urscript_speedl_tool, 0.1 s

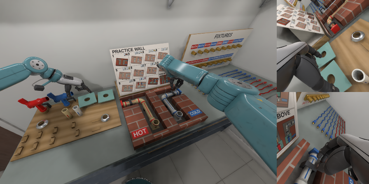R 251 413 492, 3 100 -1, 96 -2 28, 11, tips 16 34 124, 24 60 125, 7 60 125. L -346 385 394, -7 100 2, -88 -5 -48, 64, tips 15 6 124, 15 -103 125, 6 -44 74. Base. Head 0 43. Camera 510, 0 68 73, 100 0 0

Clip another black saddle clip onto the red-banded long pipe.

speedl(in_tool([0.000, 0.000, 0.000, 0.00, 0.00, 0.00]), a=5) # right
rq_move(225) # right
set_thumb([0.000, 0.000, 0.000]) # right
set_index([0.000, 0.000, 0.000]) # right
set_middle([0.000, 0.000, 0.000]) # right
speedl(in_tool([-0.083, 0.012, -0.011, -0.45, -0.43, -1.27]), a=5) # left
rq_move(135) # left
set_thumb([0.003, -0.034, -0.004]) # left
set_index([0.004, 0.045, -0.003]) # left
set_middle([0.000, 0.000, 0.000]) # left
set_base([0.000, 0.000, 0.00])
set_head([0.00, 0.00])
